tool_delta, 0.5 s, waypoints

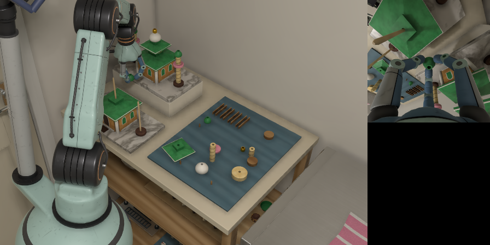R -194 1016 1359, 1 100 0, 35 0 93, 23, tips 0 -18 147, 17 10 146, -19 11 147. Base. Camera 1180, 0 67 74, 100 0 0

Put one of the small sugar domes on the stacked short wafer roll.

R609479468500501500485t500504499i496499498m505497499 B500500500
